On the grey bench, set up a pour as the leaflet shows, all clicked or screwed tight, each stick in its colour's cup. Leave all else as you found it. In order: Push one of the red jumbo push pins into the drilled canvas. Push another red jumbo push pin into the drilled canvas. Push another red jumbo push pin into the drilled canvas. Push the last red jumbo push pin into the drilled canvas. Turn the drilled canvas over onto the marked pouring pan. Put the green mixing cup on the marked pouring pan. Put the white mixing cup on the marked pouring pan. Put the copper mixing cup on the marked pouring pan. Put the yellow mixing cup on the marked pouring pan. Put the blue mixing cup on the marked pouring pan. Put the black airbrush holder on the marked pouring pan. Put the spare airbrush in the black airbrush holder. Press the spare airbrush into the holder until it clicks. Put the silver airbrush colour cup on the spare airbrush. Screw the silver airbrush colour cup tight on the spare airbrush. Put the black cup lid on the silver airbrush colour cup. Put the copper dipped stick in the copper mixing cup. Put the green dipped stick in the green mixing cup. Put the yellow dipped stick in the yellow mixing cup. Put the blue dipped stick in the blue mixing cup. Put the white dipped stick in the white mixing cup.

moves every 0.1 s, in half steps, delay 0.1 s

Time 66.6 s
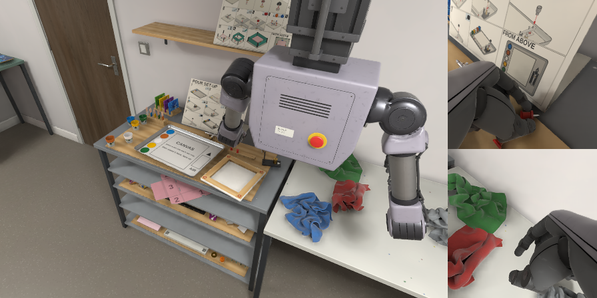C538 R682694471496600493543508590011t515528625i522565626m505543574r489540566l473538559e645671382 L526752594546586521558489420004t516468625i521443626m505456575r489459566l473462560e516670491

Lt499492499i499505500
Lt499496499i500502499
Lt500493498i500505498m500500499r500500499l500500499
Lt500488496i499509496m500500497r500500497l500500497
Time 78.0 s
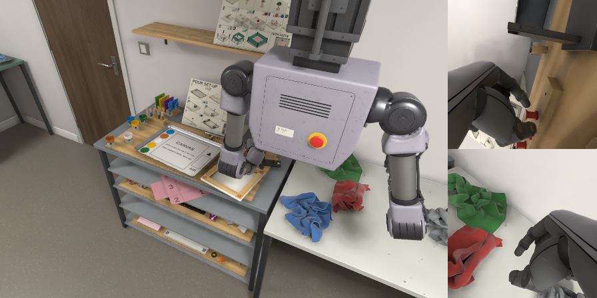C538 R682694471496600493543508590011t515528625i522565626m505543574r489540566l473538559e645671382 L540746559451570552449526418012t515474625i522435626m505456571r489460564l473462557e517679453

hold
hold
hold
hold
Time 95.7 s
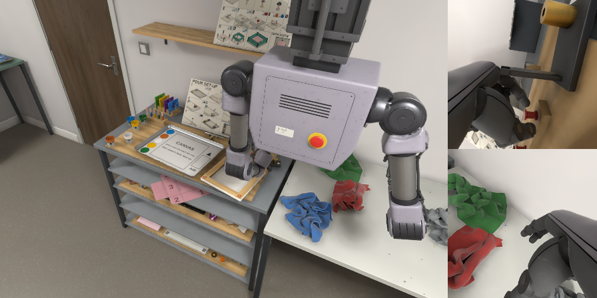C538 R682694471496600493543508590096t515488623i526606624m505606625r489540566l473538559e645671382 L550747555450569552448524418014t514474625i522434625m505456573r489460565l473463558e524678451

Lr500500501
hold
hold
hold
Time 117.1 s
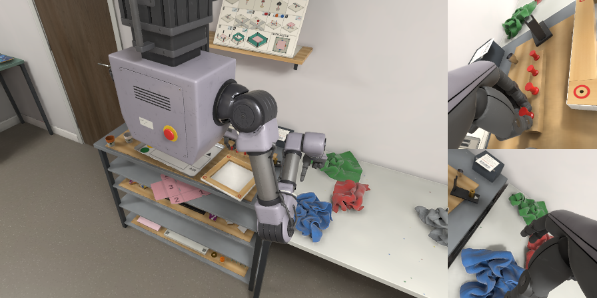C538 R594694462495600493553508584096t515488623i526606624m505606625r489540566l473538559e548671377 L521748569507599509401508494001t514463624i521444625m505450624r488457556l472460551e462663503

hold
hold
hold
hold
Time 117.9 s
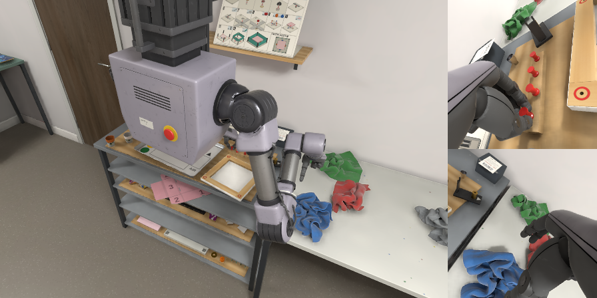C538 R592696464495600495547507588096t515490624i525599625m505603625r489540566l473538559e545673379 L521745569508599509401508494001t514463624i521444625m505450624r488457556l472460551e461665500

R455528535510466503500t500504501i499494500m500495500 L478454468500512500500i499508497
R454528537512464504500t500506500i499494500m500495500 L461466444500520500500
R454528537514464503500i499494500m500495500 L449480424500526500500
R456528538514464503500t500504500i499494500m500495500 L442490412500532500500
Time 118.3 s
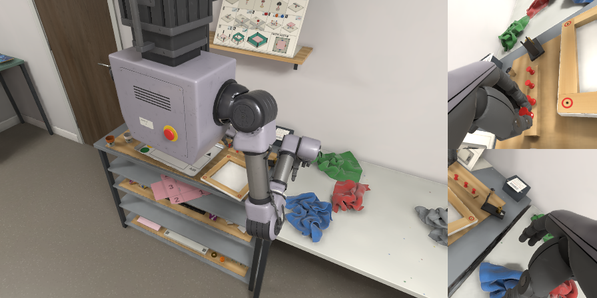C538 R582701472494600502524500597083t515497624i525592625m505597625r489540566l473538559e538675383 L515737559509599509401508506001t514463624i521444625m505450624r488457556l472460551e453672489

R456528538513462505500t500505500i499494500m500495500 L439492410500534500500
R456526538513462505500t500505500i499494500m500495500 L439494410498534499500
R457526534512464504500t500505500i499494500m500495500 L439496412497534501500
R457528534512464504500t500505500i499494500m500495500 L440496411497534501500
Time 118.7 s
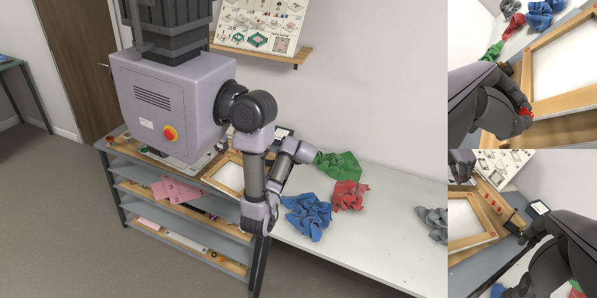C538 R574706479490599508501492600072t515502624i524585625m505592625r489540566l473538559e535676386 L504736543510599507404508527001t514463624i521444625m505450624r488457556l472460551e445676479

R459526535513464505500t500505500i499495500m500495500 L440494411500534500500
R459526535513462505500t500505500i500495500m500495500 L439494410500534500500
R459526535512462502500t500505500i500495500m500495500 L439494412497534501500
R458526537514462503500t500505500i500495500m500495500 L445494420497532501500
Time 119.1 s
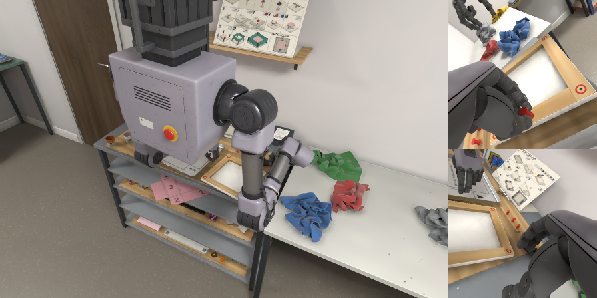C538 R565712486485598513475484595060t515507624i523579625m505586625r489540566l473538559e534678393 L492734524512599505413508548001t514463624i521444625m505450624r488457556l472460551e435679466

R458526537513464505500t500505500i500495500m500495500 L450496427497528501500
R460526533512464504500t500505500i500495500m500495500 L459498436498524499500
R460526538512464504500t500505500i500495500m500495500 L464498448498520499500
R457528539512462504500t500504500i500496500m500495500 L477498470
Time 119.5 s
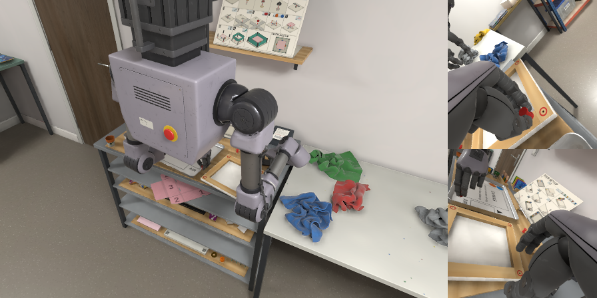C538 R555718495478596517449474582047t515514624i523572625m505579625r489540566l473538559e532678405 L482733509512599502424508565001t514463624i521444625m505450624r488457556l472460551e426678455

R458528537512462504500t500504500i500496500m500495500 L492498489499504502500
R457528539514462503500t500505500i500496500m500495500
R457528539512464504500t500505500i500496500m500495500 L502500501
R455528540512464504500t500505500i500495500m500495500 Lt503491498
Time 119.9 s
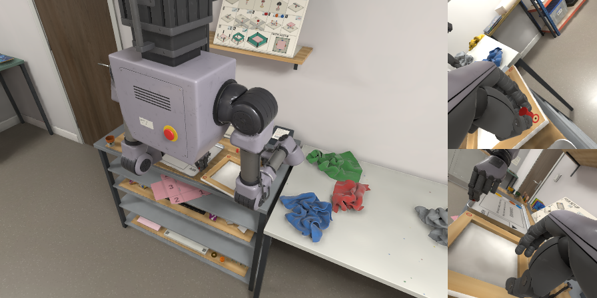C538 R546724503470594518430465563036t515519624i522567625m505573625r489540566l473538559e532677418 L481733507512599501425508566001t514463624i521444625m505450624r488457556l472460551e426678454

R457526539512466504500t500505500i500495500m500495500
R461526536510468503500t500505500i500495500m500495500
R466522532508474502500t500505500i500495500m500495500
R478514520506484501500t500505500i500495500m500495500
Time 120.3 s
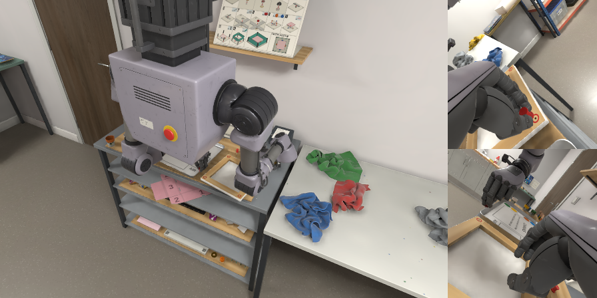C538 R539728509465592518420460545026t515524625i522562625m505567625r489540566l473538559e532675428 L481733507512599501425508566001t515463624i521444625m505450624r488457556l472460551e426678454

Rt500505500i500495500m500495500
R499502497t500505500i500495500m500495500
Rt500505500i500495500m500495500
Rt500505500i500495500m500495500
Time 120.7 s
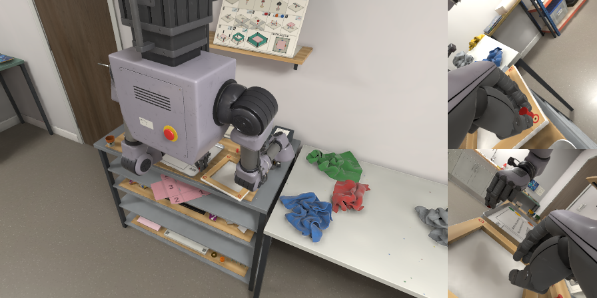C538 R536730511463591518418459540014t516530625i521556625m505561625r489540566l473538559e533674432 L481733507512599501425508566001t515463624i521444625m505450624r488457556l472460551e426678454

R500510500t499505500i500496500m500495500
R500532500t499505500m500495500
R502548501t500505500m500495500
R502556501t500506500m500495500
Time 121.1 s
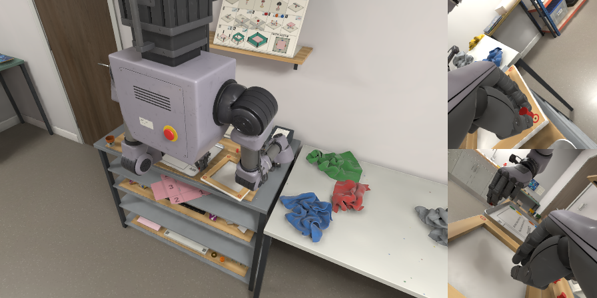C538 R536734511463591518418459540003t515535625i521551626m505555625r489540566l473538559e533674433 L481733507512599501425508566001t515463624i521444625m505450624r488457556l472460551e426678454

R503552499t500506500m500496500
R501546498i500499500m500499500
R500536500499500497500t501506498i500496499m500497499r500500499
R499528502t501512495i499493497m500494497r500500497l500500498
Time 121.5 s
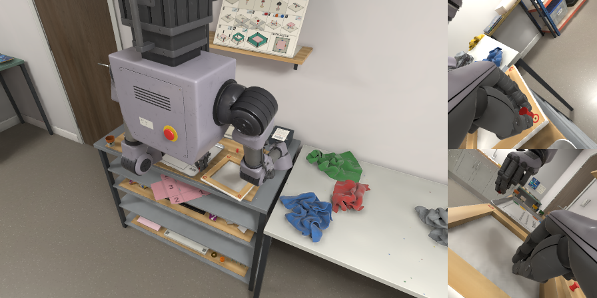C538 R537745511464591518418459540000t515541625i521552626m505551625r489540566l473538559e538671438 L481733507512599501425508566001t515463624i521444625m505450624r488457556l472460551e426678454

R500518500t502512495i499493497
R500510500t501505498i500497498m500498499r500500497l500500497
R500502500500500500500t501503499i500497499r500500497
Rt500502499i500497499r500500497l500500498
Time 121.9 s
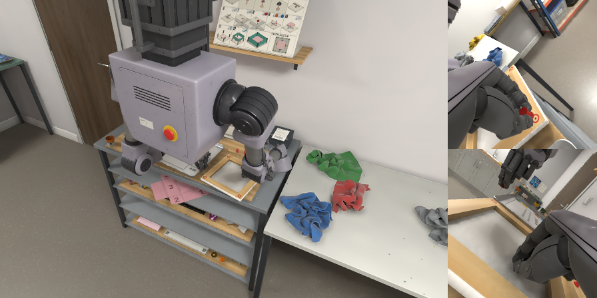C538 R537747511464592518418460540000t515542624i521552626m505550625r489540562l473538556e539670439 L481733507512599501425508566001t515463624i521444625m505450624r488457556l472460551e426678454

Rt500503499r500501497l500500498
Rt501510496i499493497m500495497l500501498
R498506499t502517493i499489496m500492496
R498510499t502515494i499491496m500493496r500501497l500501498
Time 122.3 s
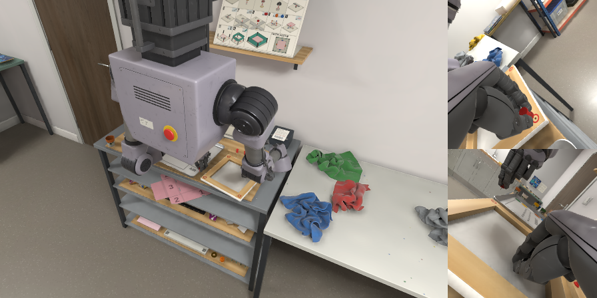C538 R537747511464592518418460540000t515543623i521551625m505549624r488541559l473538554e539670439 L481733507512599501425508566001t515463624i521444625m505450624r488457556l472460551e426678454

R498512499t501505498i500496498m500498499l500501498
R498512499t500503498i500496498l500501498
R496514498t501510496i499491497m500494497
Rt501514493i499488495m500491495r500501500
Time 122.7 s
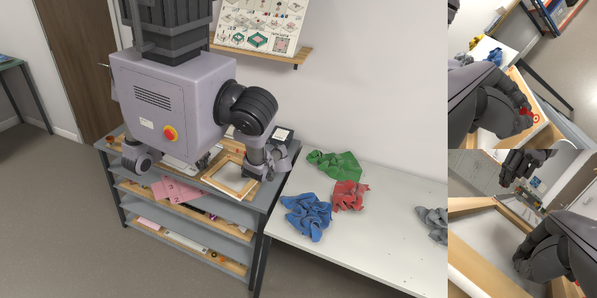C538 R537748511464592518418460540000t516546622i521554626m505550625r488542557l472540552e540670440 L481733507512599501425508566001t515463624i521444625m505450624r488457556l472460551e426678454

Ri499487495l500500499
Rt502514494r500501499
Ri499487495
hold
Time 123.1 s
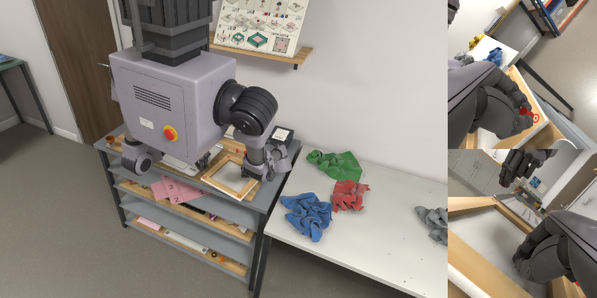C538 R537748511464591518418460540000t515547621i521554626m505549624r488543556l472540551e540670440 L481733507512599501425508566001t515463624i521444625m505450624r488457556l472460551e426678454

Rl500501500
R497514496t502514494
Ri499486494 L503504499
L514516498
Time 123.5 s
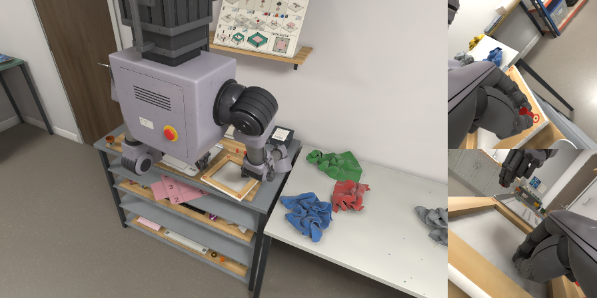C538 R537748511464591518418459540000t515548621i521554626m505549624r488543556l472540551e540669440 L481733507512599501425508566001t515463624i521444625m505450624r488457556l472460551e426678454

L522526496498500499500
L524530497
L518528496
L513522497
